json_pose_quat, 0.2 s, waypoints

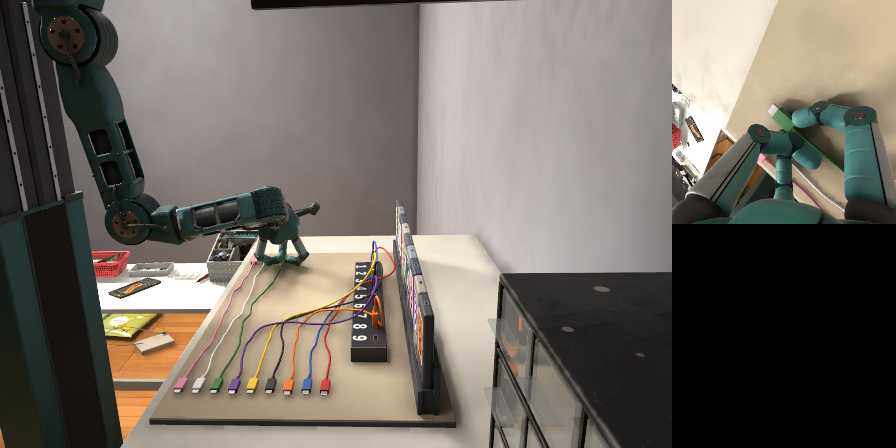R 353 247 20, -9 45 -89, 17 -88 -45, 26, tips 0 30 107, 16 10 137, -14 8 137. Base. Camera 759 -858 436, -23 93 -27, 97 24 -3
{"arm": {"position": [0.353, 0.247, 0.020], "rotation": [0.232, -0.968, -0.092, 0.022], "gripper": 0.026, "thumb": [0.000, 0.030, 0.107], "index": [0.016, 0.010, 0.137], "middle": [-0.014, 0.008, 0.137]}, "base": [0.000, 0.000, 0.000]}

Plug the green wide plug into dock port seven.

{"arm": {"position": [0.365, 0.223, 0.058], "rotation": [0.237, -0.966, -0.103, -0.025], "gripper": 0.011, "index": [-0.003, -0.002, 0.121], "middle": [0.006, -0.003, 0.120]}}
